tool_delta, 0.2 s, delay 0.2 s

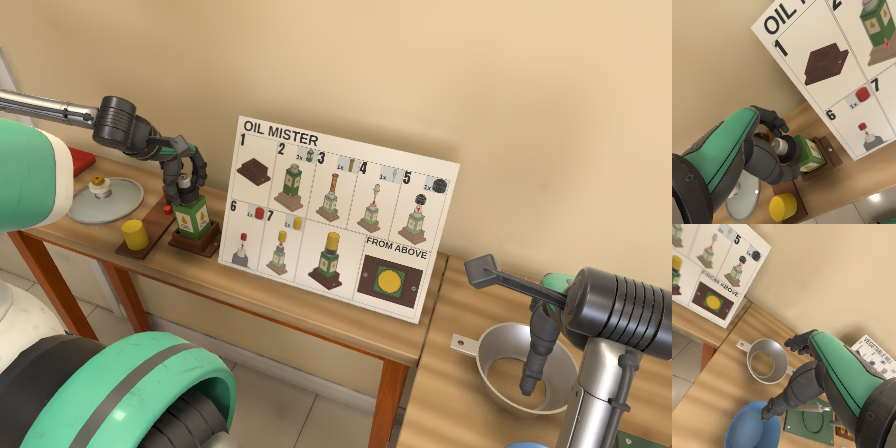R 249 459 302, 0 100 0, 43 0 90, 96, tips 15 -12 123, 21 106 124, 4 106 125, -13 107 122, -28 104 102. L -276 563 706, 0 100 -1, -36 -2 -93, 54, tips 15 -12 125, 24 -81 126, 7 -81 126, -10 -40 66, -21 -39 59. Base. Camera 705, 2 68 74, 100 -3 0

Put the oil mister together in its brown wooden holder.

R500500500 L499498499501499487499t500500500i500500500m500500500r500500500l501500499 B500500500
